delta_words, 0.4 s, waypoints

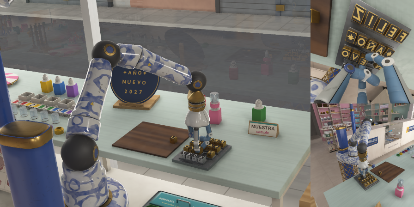R 80 892 1667, -3 100 -2, 76 1 -65, 29, tips 0 28 103, 17 8 147, -17 10 148. Base. Camera 938, -3 39 92, 100 9 0

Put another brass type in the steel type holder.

R down 5 tipaway 0 close 15t500500499i483498493m519497492
